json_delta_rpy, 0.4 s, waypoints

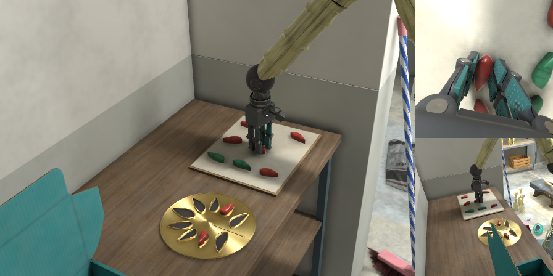R 586 -567 39, 0 0 -100, 75 66 0, 29. Camera 640 731 896, 7 -84 -54, -100 -5 -6

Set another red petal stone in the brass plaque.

{"arm": {"position": {"x": -0.9, "y": 0.5, "z": 3.4}, "grip": 0.17}}
